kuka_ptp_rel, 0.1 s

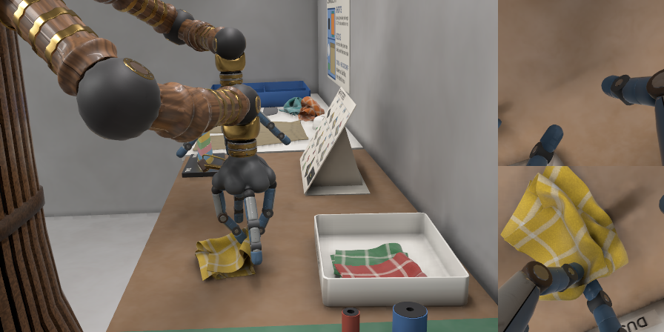R joints 44 58 -112 111 52 -83 63, 513 -86 68, 0 1 -100, 98 21 1, 1, tips 0 -9 179, 116 0 177, 0 11 181, -116 0 177. L joints 66 69 -112 130 60 -87 -2, 470 235 174, 0 0 -100, -34 94 0, 70, tips 0 45 179, 144 0 159, 0 -45 179, -146 0 158. Torso joints 494. Base. Camera 589 -1220 522, -6 97 -26, 100 5 -4

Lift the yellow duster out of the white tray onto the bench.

R: PTP_REL {A1 -0.14, A2 -0.17, A3 -0.03, A4 -0.77, A5 -0.09, A6 0.41, A7 -0.44}
R: GRIP(0.0)
L: GRIP(70.5)
